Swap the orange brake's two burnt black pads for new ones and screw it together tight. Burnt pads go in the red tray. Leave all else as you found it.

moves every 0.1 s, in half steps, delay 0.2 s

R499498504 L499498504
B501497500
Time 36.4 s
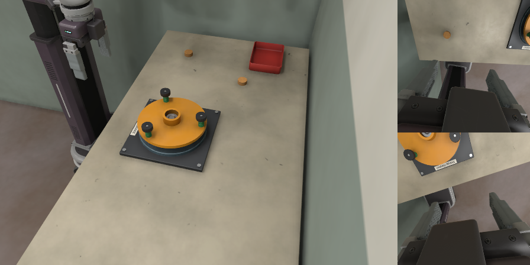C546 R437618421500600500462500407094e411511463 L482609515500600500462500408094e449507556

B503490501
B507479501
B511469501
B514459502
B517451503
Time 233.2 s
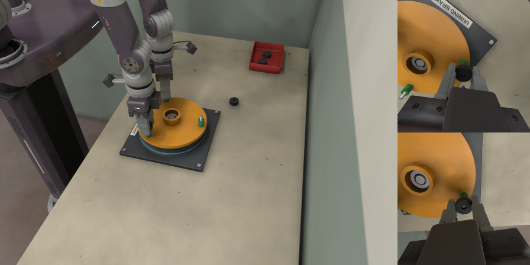C546 R467661409500600500477500403031e439540413 L475661447500600500495500600031e455541468

R501498498499570502500 L498498499500568500500
L498498499500528500500
R501498498498504499500
hold
hold
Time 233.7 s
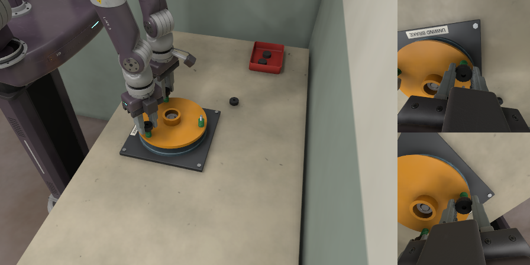C546 R467661409500600500424500435031e439540413 L475661447500600500555500584031e455541468

R501498498498500499510 L498496499500498500510
hold
R498498499 L498498501500500500500
hold
R498498501500492500500 L498500501500492500500
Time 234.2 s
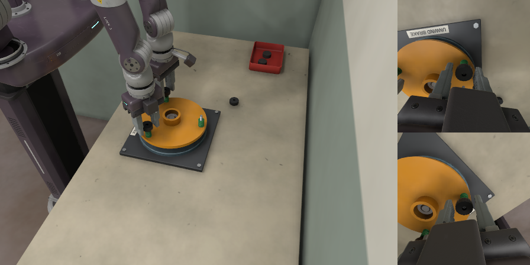C546 R467661409500600500424500435041e439540413 L475661447500600500554500584041e455541468

R498498501500452500500 L498498501500454500500
R498498501500410500500 L498498501500412500500
R499498502500388500500 L499498502500388500500
R499498502500386500500 L499500502500384500500
R498498501500386500500 L498498501500386500500
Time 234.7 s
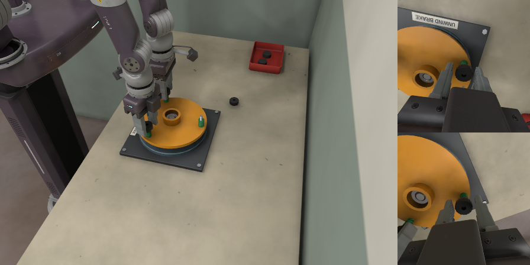C546 R467661409500600500458500409041e439540413 L475661447500600500515500599041e455541468

R498498501500386500500 L498498501500386500500
R498498499500384500500 L498498499500384500500
R498498499500384500500 L500500500500384500500
R498498501500384500500 L499498502500386500500
R499498502500384500500 L498498501500384500500
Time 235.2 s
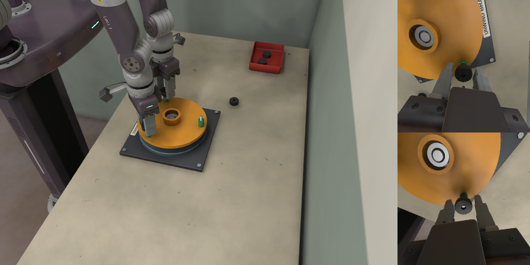C546 R467661409500600500557500418041e439540413 L475661447500600500422500563041e455541468

R499498502500386500500 L498498501500384500500
R498500501500386500500 L498498499500384500500
R498500501500384500500 L500498500500384500500
R498498501500384500500 L498498501500386500500
R498498499500384500500 L498498501500384500500
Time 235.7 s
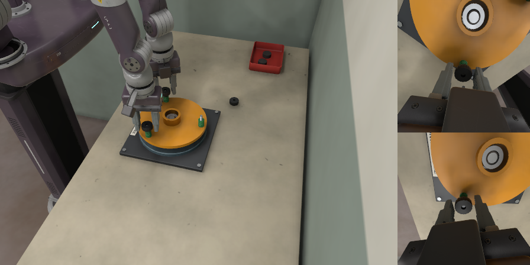C546 R467661409500600500600500508041e439540413 L475661447500600500407500464041e455541468

R498498499500392500500 L498498501500392500500
R499498502500430500500 L500500500500430500500
R499498502
R498498501500496500500 L499498502500496500500
R498498501500500500460 L498498501500500500460
